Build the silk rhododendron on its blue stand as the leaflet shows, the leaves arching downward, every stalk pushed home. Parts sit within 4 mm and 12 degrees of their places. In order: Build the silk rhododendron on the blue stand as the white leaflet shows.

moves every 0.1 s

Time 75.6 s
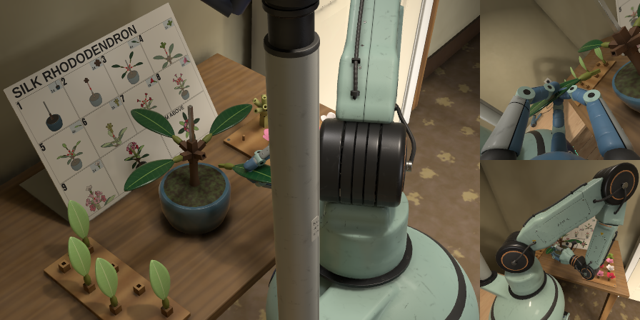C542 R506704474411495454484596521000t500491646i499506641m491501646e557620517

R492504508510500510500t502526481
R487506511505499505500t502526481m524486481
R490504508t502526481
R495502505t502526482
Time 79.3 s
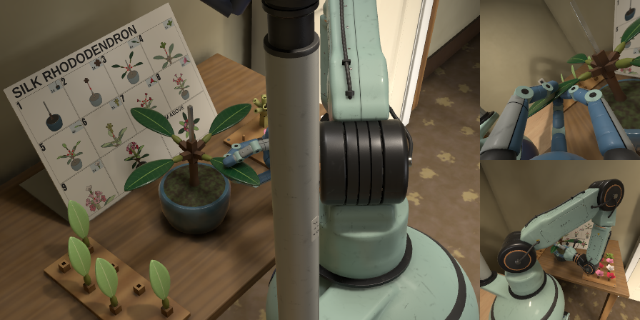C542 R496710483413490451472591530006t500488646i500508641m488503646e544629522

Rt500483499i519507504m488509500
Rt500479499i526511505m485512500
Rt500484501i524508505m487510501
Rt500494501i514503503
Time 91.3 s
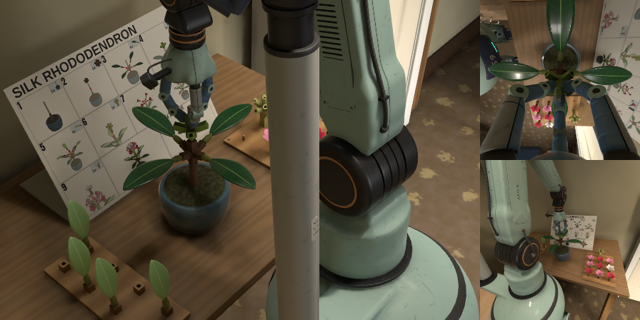C542 R479694497499600495469504595010t500485645i512506645m491505644e525574453

Rt501518489
Rt501514493i485488490m508494495
Rt500505498i495495497m503498498
Rt500499500i501500500m499501500
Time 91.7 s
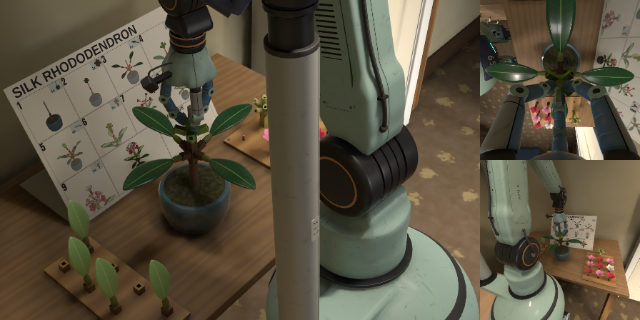C542 R479695497499600495469504595011t500484646i512507645m490505644e525575453

Rt500497500i503501500m497502500
Rt500495500i504502500m496502500
R500500500t500493500i507504500m491505501
Rt500494501i507504501m492505502
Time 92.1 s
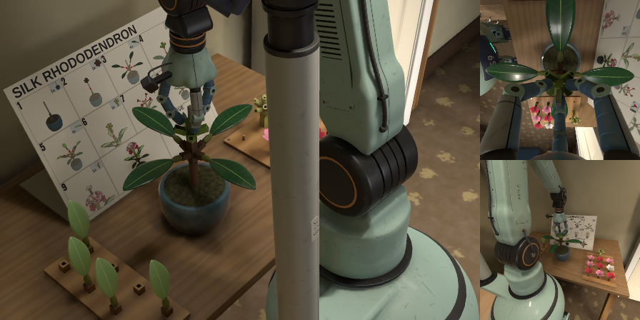C542 R479695497499600495469504595024t500477646i517510645m484509645e525575453

Rt500498501i505503501
Rm497502501
hold
hold
R500492500
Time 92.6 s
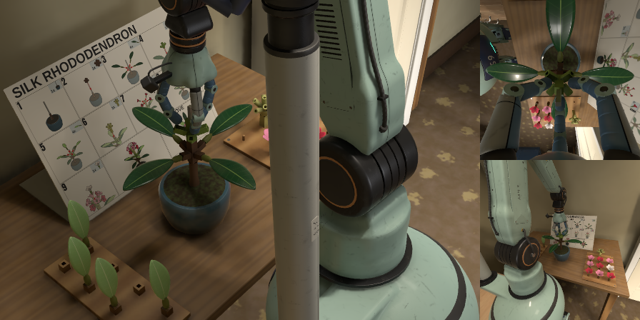C542 R479695497499600495469504595031t500476647i521512646m480511646e525575453

R500484501
R501475501
R501471501
R499475501499499500500
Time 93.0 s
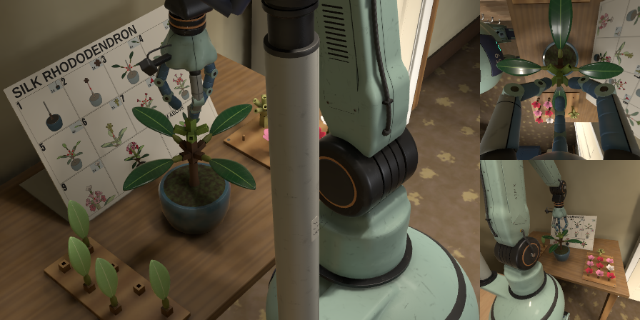C542 R479685498499600495469504595031t500477647i521512646m480511646e529573449

R497483501499496500500
R492493499498488501500t500504499i496498499m504498499
R487501497496479503500t500501500i501501500m500501500
R482509495495471504500t500503499i497498499m504498499
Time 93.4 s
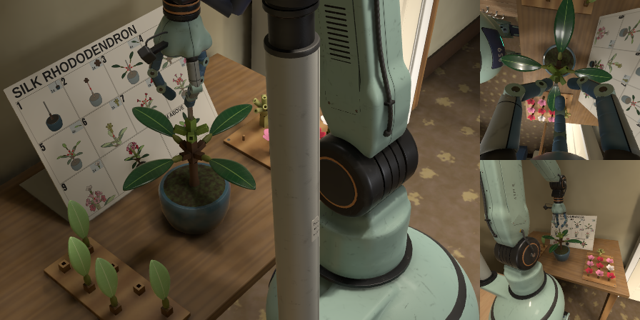C542 R476681497498600492453506588027t500479646i519511646m481511646e529573449

R479516494494466506500t500498501i501501501m499501501
R477520492494463508500
R476521491494463509500i501501501
R476521489495464510500
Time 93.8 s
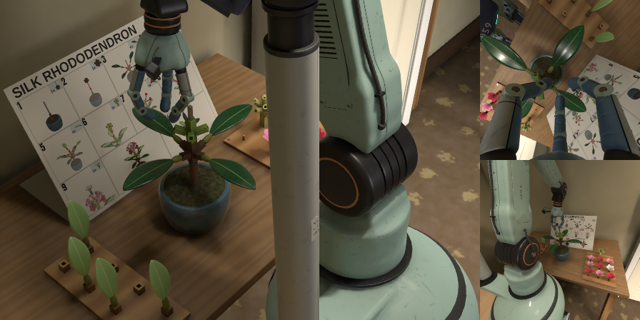C542 R466689493495598481414505550029t500477647i520512646m481511647e520576457

R475521488495464511500
R473521486495464512500
R473520486495465513500
R472519486495466515500
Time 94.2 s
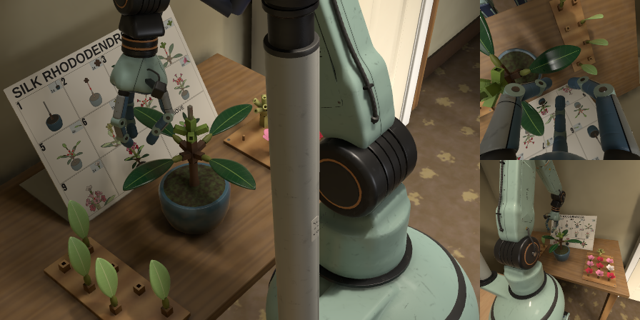C542 R455698487492595469400491499030t500477647i520512647m481512647e510582464

R473518487496466516500
R475517491498467517500
R477517493499467519500
R479518496500468519500
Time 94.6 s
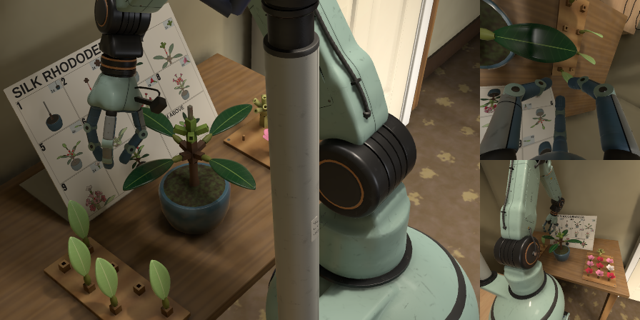C542 R444706482487591460418467453030t500477647i520512647m481512647e501588469

R480519498502468520500
R481520499503469520500
R482522500504470520500
R486523499504475517500
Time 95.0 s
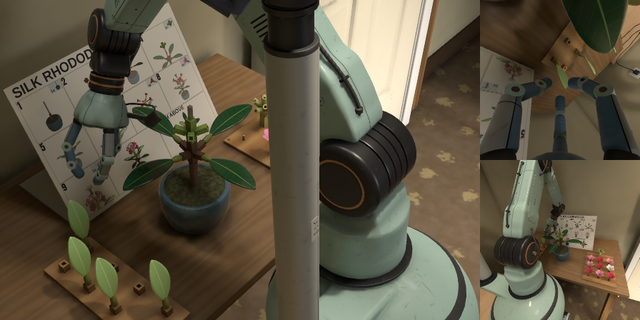C542 R435715481481587455461451422030t500477647i520512647m481512647e494595474

R489522497504481514500
R493516495503489508500
R497509496501496503500
R500504498
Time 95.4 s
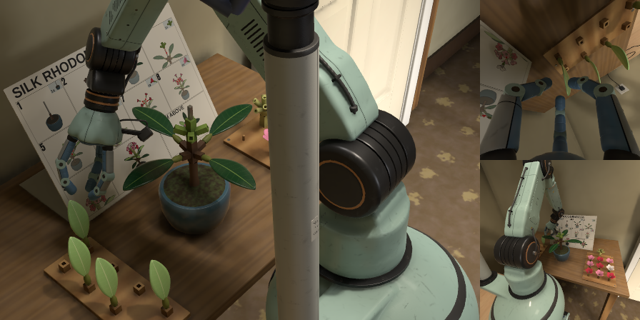C542 R431722480478586454483450415030t500477647i520512647m481512647e489600476

hold
hold
R500500500
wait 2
R498507495501499500500
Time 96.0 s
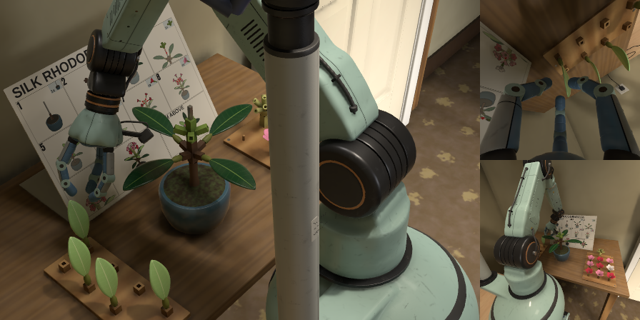C542 R432722480478586454483450415030t500477647i520512647m481512647e489600476

R496514490
R495520486500499500500
R495522485
R497521487
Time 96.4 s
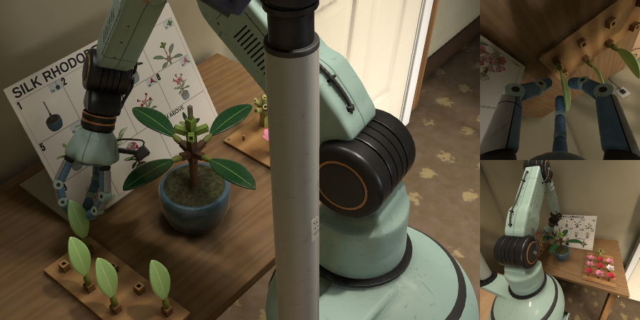C542 R430730474479586454484450415030t500477647i520512647m481512647e484604476

R498516490
R499512491
R500509493
R500505496
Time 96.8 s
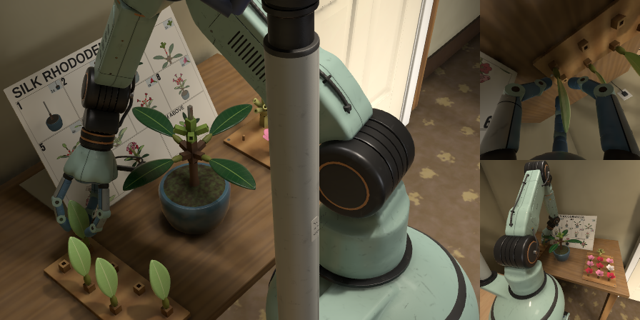C542 R429736470478586454484450415030t500477647i520512647m481512647e481607476

hold
hold
Rt500506500i496497500m504497500
hold
Rt500506500i496497500m505497500
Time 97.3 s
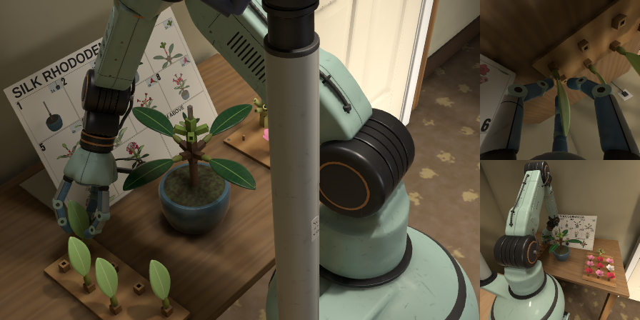C542 R429736470478586454484450415023t500481647i518510647m483510647e481607476

Rt500506500i495498500m505497500
Rt500506500i495498500m505497500
Rt500506500i495498500m505497500
Rt500506500i495497500m505497500
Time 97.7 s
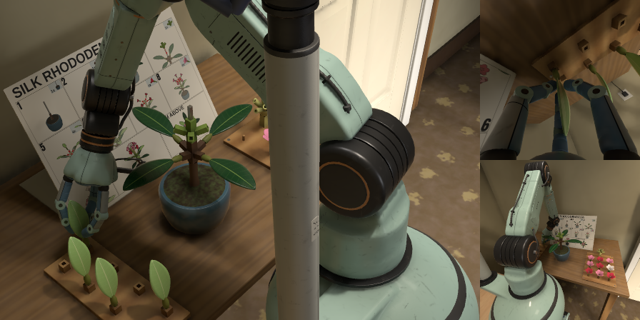C542 R429736470478586454484450415012t500488647i513508647m488507647e481607476

Rt500506500i495497500m505497500
Rt500506500i495497500m505497500
Rt500502499i498499499m504498499
Rt500509494i488492492m512494492
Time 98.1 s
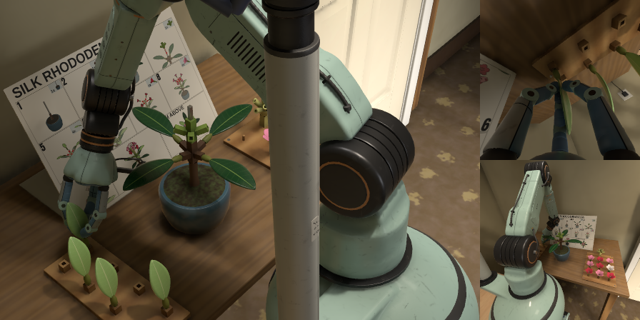C542 R429736470478586454484450415003t500493648i510507648m492504648e481607476

Rt500517489i478486484m521488484
Rt500522485i472483477m527485478
Rm526485478
Rt500521486
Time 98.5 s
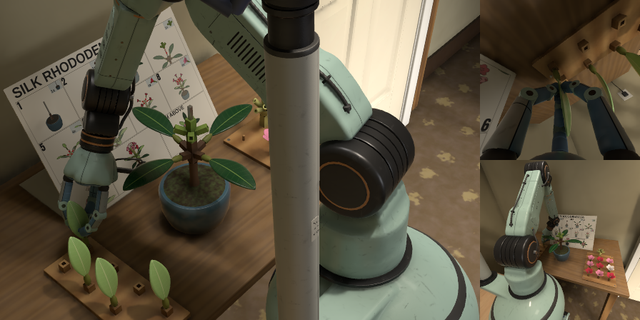C542 R429736470478586454484450415000t500494646i508506646m494503646e481607476

hold
Ri474483479
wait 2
R500493500
R499486500
R499484501
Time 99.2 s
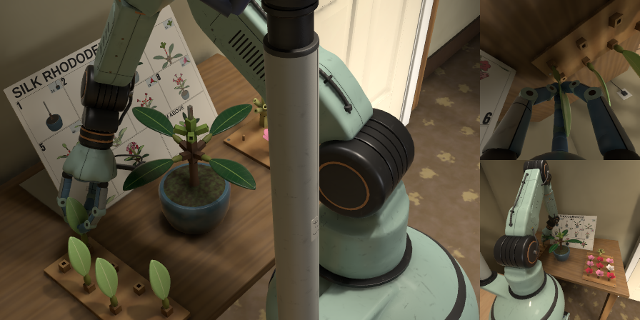C542 R429733470478586454484451415000t500495646i508506646m494503646e482605475

R497485502
R494485506498502500500
R490483512495504500500
R487476522490508499500
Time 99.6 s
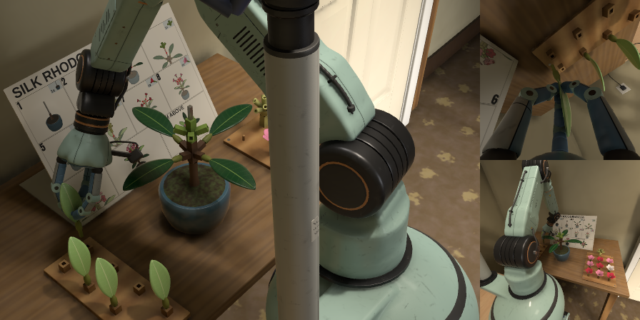C542 R426726473477585452481448417000t500495646i508506646m494503646e485603475

R487470532485511497500
R498469535482513494500
R511472534479513491500
R524472533477513489500
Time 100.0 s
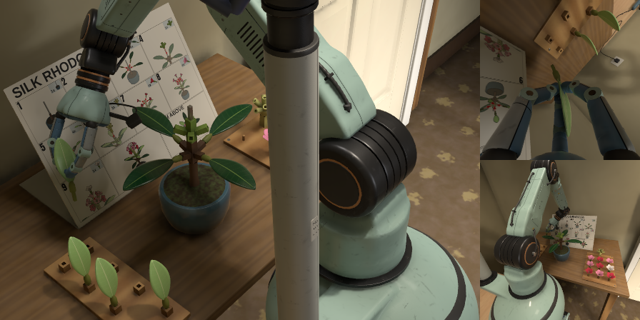C542 R425713487474573437462432437000t500495646i508506646m494503646e488606484

R534473532476513487500
R541474533476513486500
R545476534476513486500
R547478536478512488500
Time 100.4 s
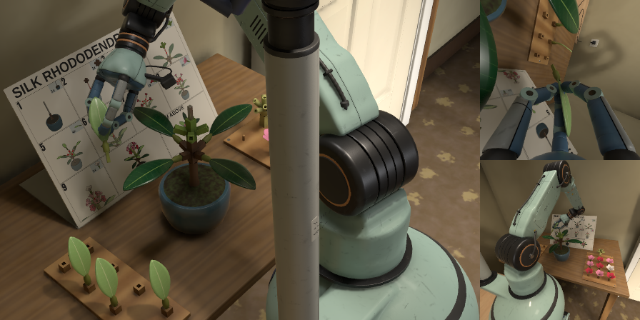C542 R442701501472553420438426473000t500495646i508506646m494503646e497610496

R548480539480512489500
R550484540483512490500
R551487539485512492500
R549491534487512494500
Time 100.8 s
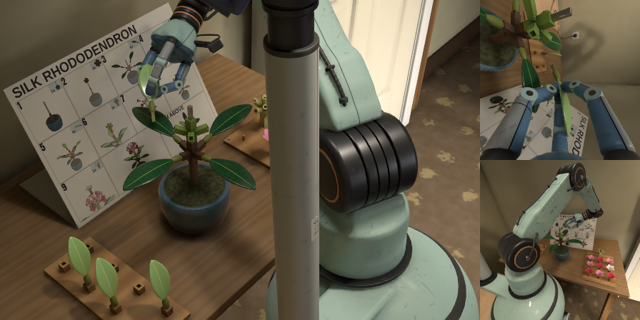C542 R463692518463537415426433504000t500495646i508506646m494503646e511615508

R545495526489511496500
R535501511492508497500
R523505497496505498500
R511505491
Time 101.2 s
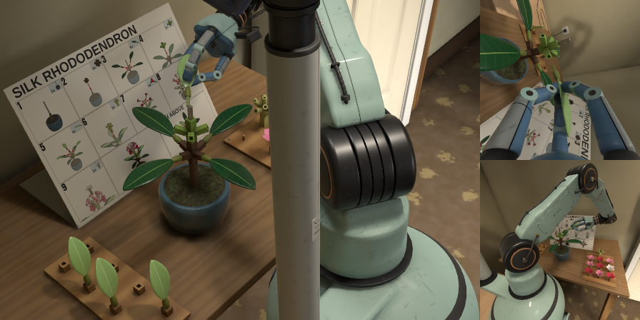C542 R477692524454529416424438520000t500495646i508506646m494503646e521616512

R503503492
R500503496
hold
hold
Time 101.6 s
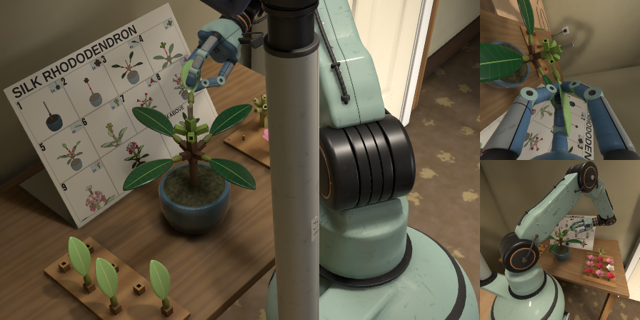C542 R479693522453529417424438521000t500495646i508506646m494503646e521615512

hold
hold
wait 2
R500501497498498503500
R499503493497497506500
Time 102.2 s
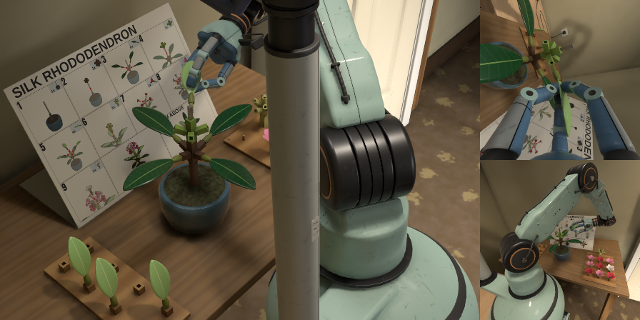C542 R479693521454527416425437521000t500495646i508506646m494503646e521616512

R499505492498497505500
R500504492499498503500
hold
hold
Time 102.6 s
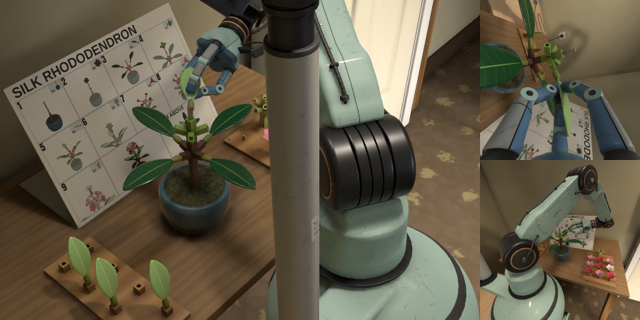C542 R478695518455523414428434520000t500495646i508506646m494503646e520617513

R500500500
hold
hold
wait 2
R500502496499500500500
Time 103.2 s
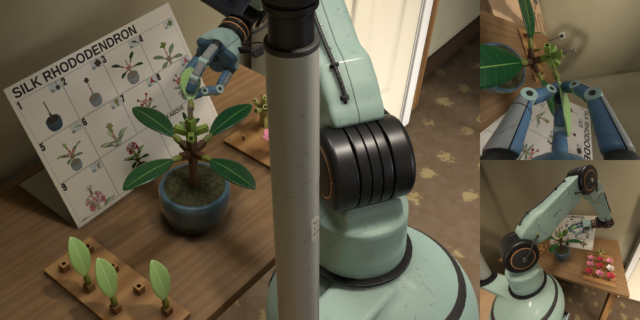C542 R478695518455523414428434520000t500495646i508506646m494503646e520617513

R499505493498499501500
R499506492497498501500
R500506493496499500500
hold
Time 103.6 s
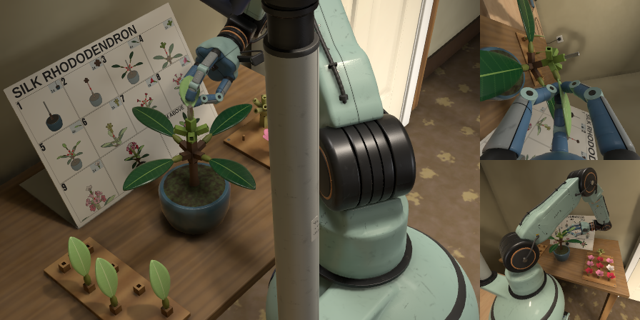C542 R478697515456519412428434522000t500495646i508506646m494503646e519619514

R500500500t500516490i479487485m520489485
Rt500506497i493495496m507496496
Rt500499500i501500500m499500500
Rt500497500i503501500m498501500
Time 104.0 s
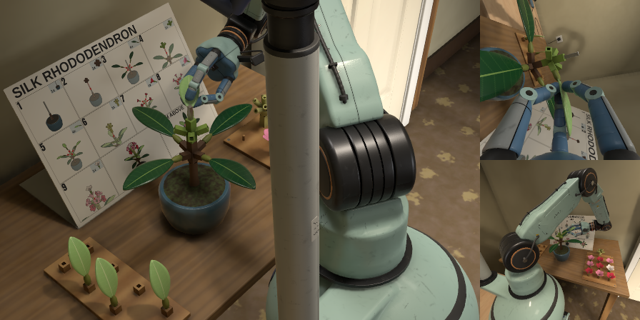C542 R478697515456519412428434522002t500493646i510507647m492504647e519619514

Rt500495500i504502500m496502500
Rt500486500i513507499m488508500
Rt500486500
Rt500489500i507503500m491506500
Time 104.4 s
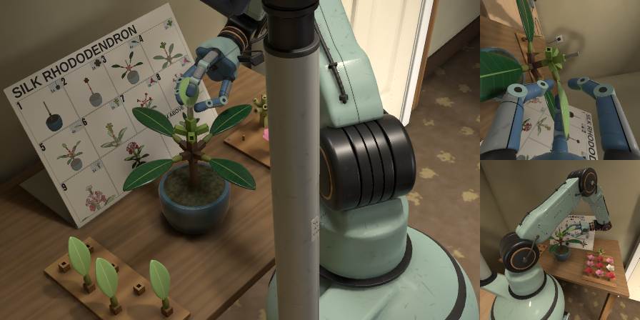C542 R478697515456519412428434522024t500481646i519512646m484509646e519619514

hold
hold
hold
hold
R506502505
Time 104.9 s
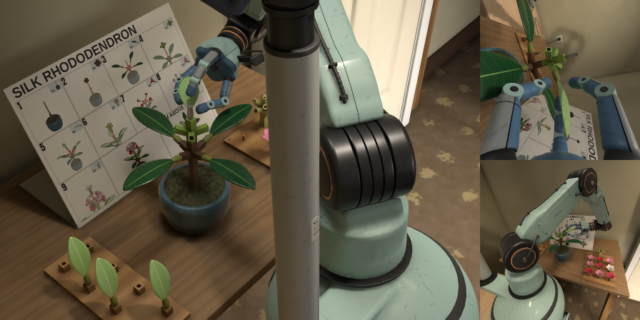C542 R478697515456519412428434522032t500476646i521512647m480512646e519619514

R512503509
R520501513
R524498515
R523496515501500499500
